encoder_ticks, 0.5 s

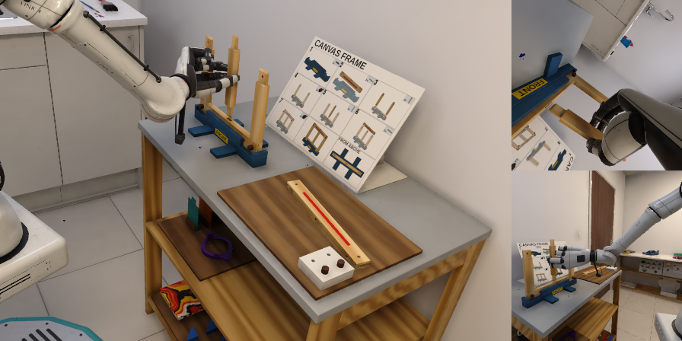R joints 20 6 130 -32 -66 -39, 712 -86 195, 95 -30 -2, 30 95 -2, 21, tips 22 47 175, 33 89 178, 9 89 177, -14 61 79, -31 60 72. Torso joints 374. Base. Camera -251 -862 671, 70 48 -52, 61 -79 10
2279,2115,3522,1681,1296,1599,21,22,47,175,33,89,178,9,89,177,-14,61,79,-31,60,72,374,0,0,2048

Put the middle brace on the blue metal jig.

2282,2115,3521,1678,1296,1602,7,25,82,161,31,70,171,8,72,170,-14,62,79,-31,60,72,374,0,0,2048
